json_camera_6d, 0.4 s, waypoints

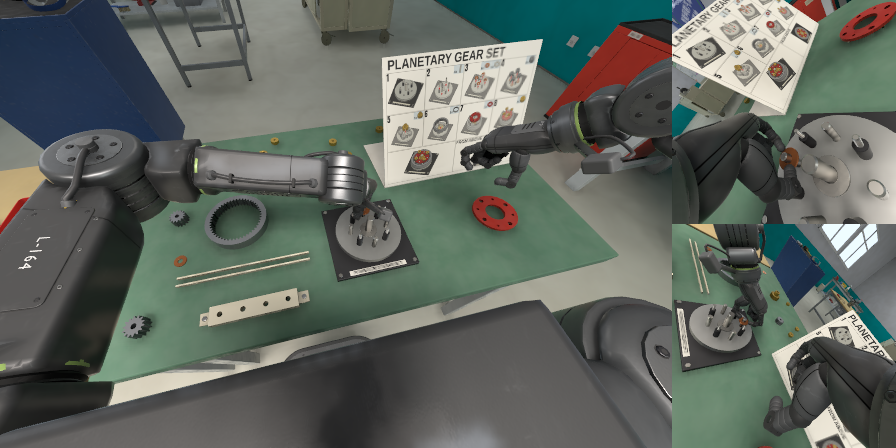R 268 -86 413, 0 54 84, -74 -57 36, 26, tips 14 13 90, 13 66 92, 5 37 62, -8 34 55, -18 33 49. L 63 -36 529, 0 55 84, -46 74 -49, 12, tips 15 -21 91, 15 -55 92, 5 -38 53, -9 -36 47, -18 -35 43. Base. Head -13 57. Camera 480, 0 -54 -84
{"right": {"position": [0.268, -0.086, 0.413], "rotation": [-0.672, 0.624, -0.398, -0.740, -0.565, 0.363], "gripper": 0.026, "thumb": [0.014, 0.013, 0.090], "index": [0.013, 0.066, 0.092], "middle": [0.005, 0.037, 0.062], "ring": [-0.008, 0.034, 0.055], "little": [-0.018, 0.033, 0.049]}, "left": {"position": [0.063, -0.036, 0.529], "rotation": [0.889, 0.384, -0.249, -0.458, 0.745, -0.485], "gripper": 0.012, "thumb": [0.015, -0.021, 0.091], "index": [0.015, -0.055, 0.092], "middle": [0.005, -0.038, 0.053], "ring": [-0.009, -0.036, 0.047], "little": [-0.018, -0.035, 0.043]}, "base": [0.000, 0.000, 0.000], "head": [-0.218, 0.993]}

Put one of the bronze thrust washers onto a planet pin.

{"right": {"position": [0.268, -0.086, 0.413], "rotation": [-0.672, 0.625, -0.397, -0.740, -0.565, 0.364], "gripper": 0.026, "thumb": [0.014, 0.013, 0.090], "index": [0.013, 0.066, 0.092], "middle": [0.005, 0.037, 0.061], "ring": [-0.008, 0.034, 0.055], "little": [-0.018, 0.033, 0.049]}, "left": {"position": [0.064, -0.030, 0.537], "rotation": [0.889, 0.384, -0.249, -0.458, 0.745, -0.484], "gripper": 0.000, "thumb": [0.013, -0.026, 0.089], "index": [0.016, -0.048, 0.088], "middle": [0.005, -0.038, 0.053], "ring": [-0.009, -0.036, 0.046], "little": [-0.018, -0.035, 0.043]}, "base": [0.000, 0.000, 0.000], "head": [-0.215, 0.992]}
